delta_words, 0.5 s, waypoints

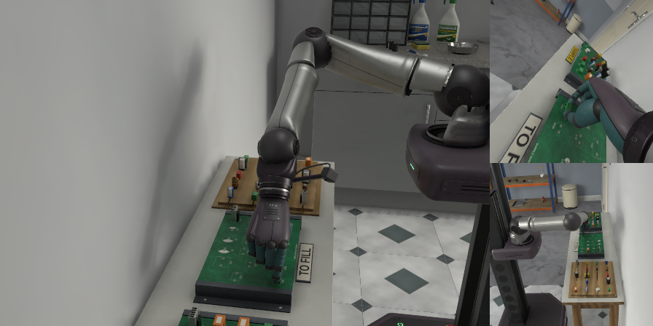R 57 555 776, -1 100 -3, -16 -3 -99, 6, tips 15 32 124, 15 62 125, 6 45 62, -10 43 56, -22 42 51. Base. Camera 586, 0 39 92, 100 1 0

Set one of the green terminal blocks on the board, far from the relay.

R down 1 open 5t500496500i500504500m500500500r500500500l500500500
